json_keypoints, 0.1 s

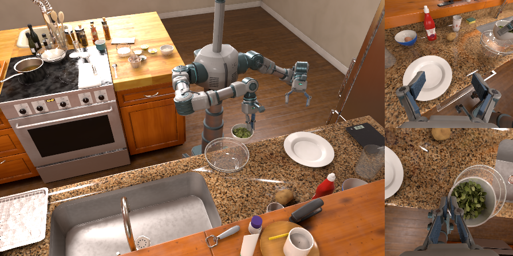R 477 -26 1137, 38 -5 -92, 9 -99 10, 6. L 427 281 1155, 69 -48 -54, -57 -82 0, 96. Base. Camera 1384 -685 2153, -68 26 -68, 36 93 -1
{"right": {"points": [431.1, -19.8, 1247.6, 476.0, -13.2, 1135.7, 478.4, -39.0, 1138.2]}, "left": {"points": [343.6, 338.5, 1219.8, 393.6, 233.1, 1155.3, 459.7, 328.5, 1155.0]}, "base": [0.0, 0.0, 0.000]}

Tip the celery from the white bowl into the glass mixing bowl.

{"right": {"points": [432.3, -17.9, 1247.7, 477.4, -14.8, 1136.1, 479.2, -34.7, 1138.1]}, "left": {"points": [344.7, 340.2, 1219.1, 394.7, 234.7, 1154.7, 460.7, 330.0, 1154.3]}}
